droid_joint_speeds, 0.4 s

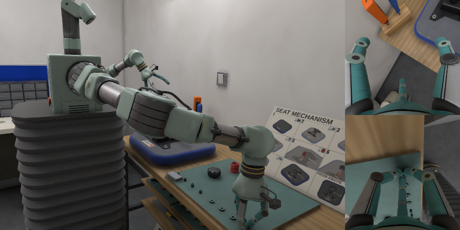R joints 57 82 -74 75 -115 87 4, 376 -640 30, 0 0 -100, -80 60 0, 6, tips 0 -9 145, 10 6 145, -10 5 145. L joints 63 61 -38 113 -132 103 -109, 536 304 266, 50 -30 -81, -50 -86 1, 142, tips 0 82 147, 71 -41 147, -71 -41 147. Torso joints 413. Base. Camera -96 -1061 479, 46 85 -24, 88 -47 3

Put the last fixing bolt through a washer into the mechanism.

[0.04, 0.09, 0.04, 0.16, -0.03, 0.01, 0.08, 1.00, 0.000, 0.000, 0.000, 0.000, 0.002, 0.003, -0.002, 0.002, 0.002, 0.00, 0.00, 0.00, 0.00, 0.00, 0.00, 0.00, 0.00, 0.000, 0.000, 0.000, 0.000, 0.000, 0.000, 0.000, 0.000, 0.000, 0.000, 0.000, 0.000, 0.000]
